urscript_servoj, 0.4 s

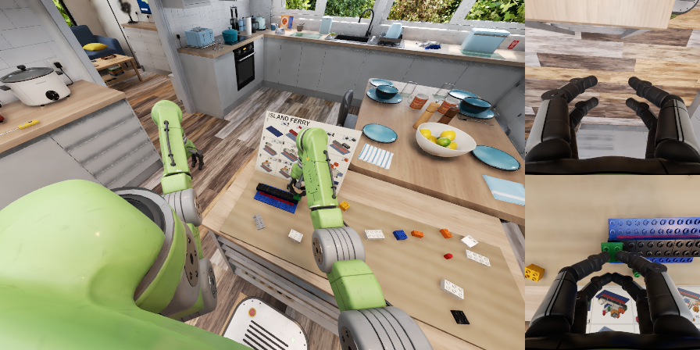R joints -32 39 26 50 113 155 51, 558 104 93, -1 -1 -100, -8 100 -1, 6, tips 18 -10 147, 18 12 147, -18 4 146, -18 -7 146. L joints 46 2 92 21 66 -155 23, 405 530 145, 0 0 -100, -100 -4 0, 43, tips 18 30 146, 18 -29 146, -18 -30 146, -18 30 147. Torso joints 715. Base. Camera 104 40 680, 59 31 -75, 46 -89 0
servoj([-0.5649, 0.6816, 0.4451, 0.8775, 1.9800, 2.7063, 0.8986]) # right
rq_move(243) # right
set_thumb([0.018, -0.010, 0.147]) # right
set_index([0.018, 0.012, 0.147]) # right
set_middle([-0.018, 0.004, 0.146]) # right
set_ring([-0.018, -0.007, 0.146]) # right
servoj([0.7969, 0.0292, 1.6115, 0.3732, 1.1498, -2.6990, 0.3956]) # left
rq_move(168) # left
set_thumb([0.018, 0.030, 0.146]) # left
set_index([0.018, -0.029, 0.146]) # left
set_middle([-0.018, -0.030, 0.146]) # left
set_ring([-0.018, 0.030, 0.147]) # left
set_torso([0.715])
set_base([0.000, 0.000, 0.0000])

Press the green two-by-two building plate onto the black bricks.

servoj([-0.5740, 0.7152, 0.3877, 0.8938, 2.0225, 2.6629, 0.9570]) # right
rq_move(255) # right
set_thumb([0.018, 0.005, 0.140]) # right
set_index([0.018, -0.011, 0.136]) # right
set_middle([-0.018, -0.014, 0.135]) # right
set_ring([-0.018, 0.012, 0.136]) # right
servoj([0.7974, 0.0306, 1.6114, 0.3711, 1.1510, -2.6994, 0.3959]) # left
rq_move(167) # left
set_index([0.018, -0.030, 0.146]) # left
set_middle([-0.018, -0.029, 0.146]) # left
set_ring([-0.018, 0.030, 0.146]) # left
set_base([0.000, 0.000, 0.0002])
